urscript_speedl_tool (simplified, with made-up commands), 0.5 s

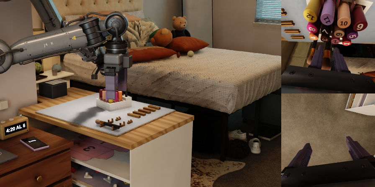R -72 343 1272, 0 100 0, 28 0 96, 94. L -119 533 2121, 46 82 34, -60 0 80, 28. Base. Camera 1460, 0 27 96, 100 0 0

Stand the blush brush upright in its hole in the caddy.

right: speedl(in_tool([0.000, 0.000, 0.000, 0.00, 0.00, 0.00]), a=5)
right: rq_move(0)
left: speedl(in_tool([0.062, -0.068, -0.136, 0.02, 0.16, -0.30]), a=5)
left: rq_move(171)
set_base([0.000, 0.000, 0.000])
